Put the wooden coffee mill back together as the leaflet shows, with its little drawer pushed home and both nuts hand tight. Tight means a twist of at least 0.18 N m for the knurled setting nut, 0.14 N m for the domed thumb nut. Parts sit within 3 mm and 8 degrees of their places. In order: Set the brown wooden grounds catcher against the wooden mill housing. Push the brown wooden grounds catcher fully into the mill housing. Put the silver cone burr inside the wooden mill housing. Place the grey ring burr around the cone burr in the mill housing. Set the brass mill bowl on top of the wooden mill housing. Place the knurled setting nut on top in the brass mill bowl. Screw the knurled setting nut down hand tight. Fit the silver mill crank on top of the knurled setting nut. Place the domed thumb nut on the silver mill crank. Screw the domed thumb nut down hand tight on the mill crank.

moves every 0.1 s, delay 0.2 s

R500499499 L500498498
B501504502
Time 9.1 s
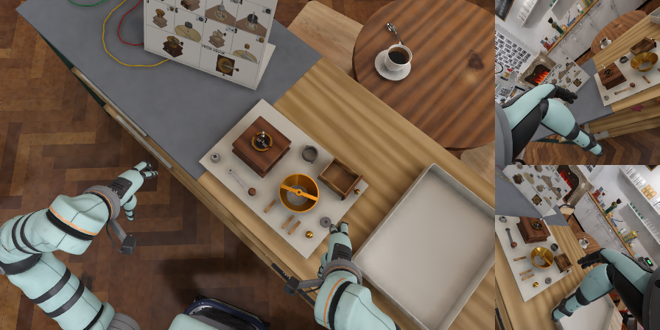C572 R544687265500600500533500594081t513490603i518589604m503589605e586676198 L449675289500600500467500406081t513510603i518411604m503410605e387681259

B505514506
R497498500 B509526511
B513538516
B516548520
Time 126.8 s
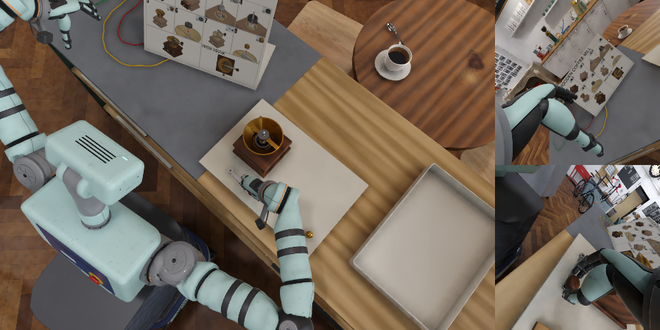C572 R504758312500600500430500571030t513518604i517560605m503560605e527707224 L402675386500600500447500415081t513510603i518411604m503410605e336681371

Rt500503500i500494500m500495500
Rt500503500i500494500m500495500
Rt500504500i500494500m500495500
Rt500501500i500498499m500499500
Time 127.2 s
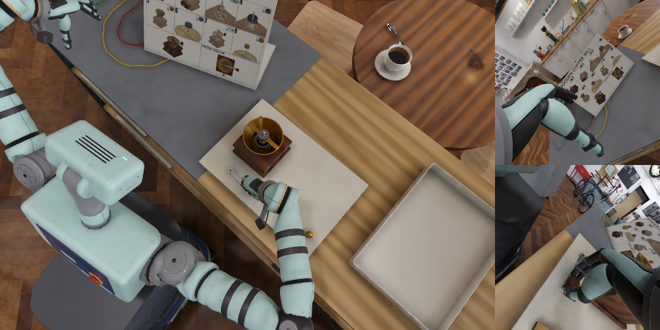C572 R504758312500600500430500571020t513522604i517554606m503555605e527707224 L402675386500600500447500415081t513510603i518411604m503410605e336681371

Rt500506499i500496498m500499499
Rt501511497i500493497m500498498
Rt501514496i500491497m500496498
hold
Rt501513496i499490497m500495498
hold
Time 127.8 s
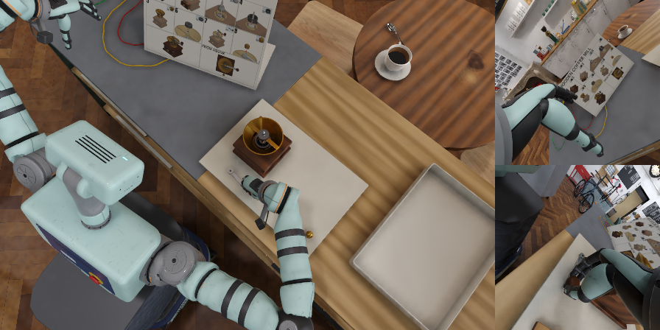C572 R504758312500600500430500571016t513524604i518551605m503553605e527707224 L402675386500600500447500415081t513510603i518411604m503410605e336681371

hold
R500483500
R500467500
R499454499
R498446500500499500500
R497452505500493500500
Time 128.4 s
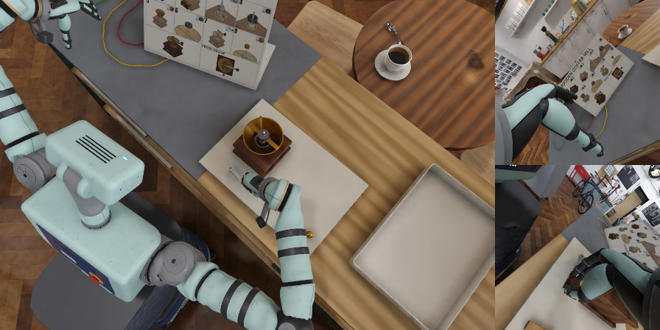C572 R505748312500600500430500571016t513524604i518551605m503553605e527707224 L403675386500600500447500415081t513510603i518411604m503410605e336681371

R497464510500486500500
R497477514500477500500
R497487515500471500500
R496492516500468500500e509494544
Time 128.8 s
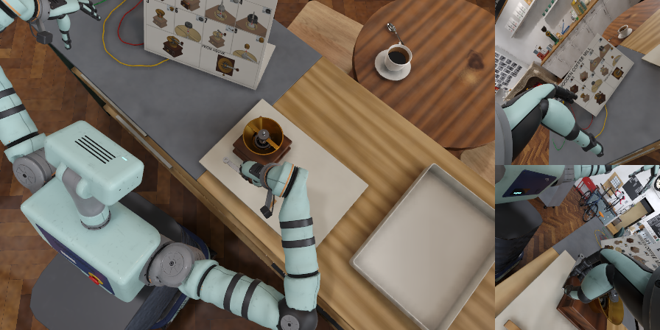C572 R504730315500600500420500559016t513524604i518551605m503553605e529705231 L402675386500600500447500415081t513510603i518411604m503410605e336681371

R496493516500468500500e507496546
R496493517501468500500e504497547
R496495517501468500500e500495546
R495494517500469500500
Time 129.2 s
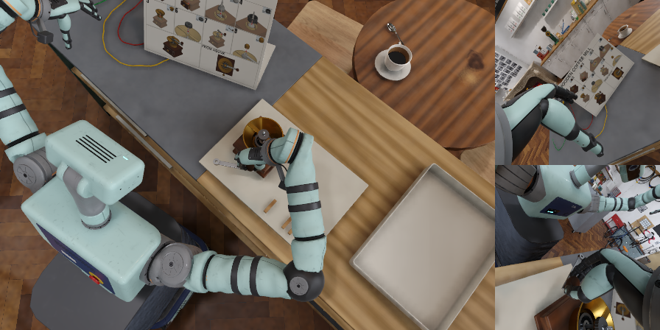C572 R502726322499600500401499515016t513524604i518551605m503553605e533703250 L402675386500600500447500415081t513510603i518411604m503410605e336681371

R495494517500469500500
R496495517501468499500
R496494517501468499500
R496494517501468500500
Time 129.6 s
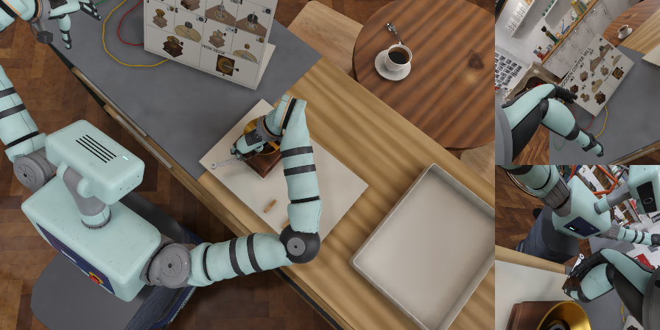C572 R501725330499600500406499466016t513524604i518551605m503553605e531700269 L402675386500600500447500415081t513510603i518411604m503410605e336681371

R495494517501468500500e471470535
R495494517500468499500e459459532
R496495517500467499500e446454532
R496495516501468499500e434455532
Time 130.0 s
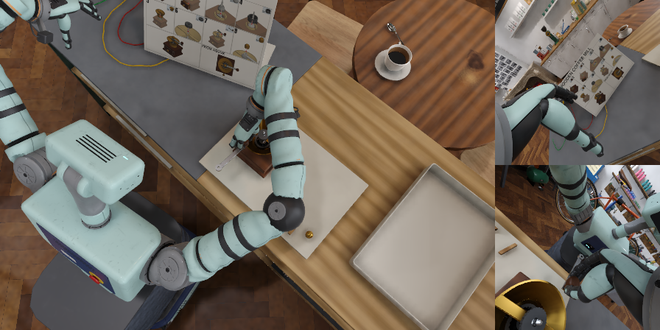C572 R499723338497600500433498425016t513524604i518551605m503553605e521691285 L402675386500600500447500415081t513510603i518411604m503410605e335681371

R497493516501468499500e427465532
R498492515502468499500e439482528
R498493514502467499500e461495520
R499495514501467499500e475502516
